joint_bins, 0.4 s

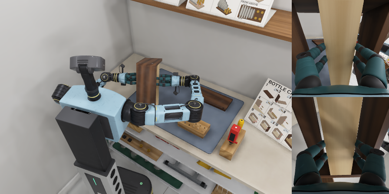R joints 75 67 -87 85 -4 84 18, 447 -194 247, -22 98 0, -85 -19 49, 62, tips 19 -39 130, 19 39 131, -19 39 131, -19 -39 131. L joints 17 20 -31 122 -99 45 -100, 423 -78 247, 22 -98 0, -85 -19 49, 62, tips 19 39 130, 19 -40 131, -19 -40 131, -19 39 131. Torso joints 716. Base. Camera -655 -645 1291, 63 32 -71, 37 -92 -8

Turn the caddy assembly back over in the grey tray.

138 128 115 128 134 121 198 108 128 128 128 128 128 128 128 128 128 128 128 128 131 123 134 116 143 138 186 108 128 128 128 128 128 128 128 128 128 128 128 128 128 128 128 128
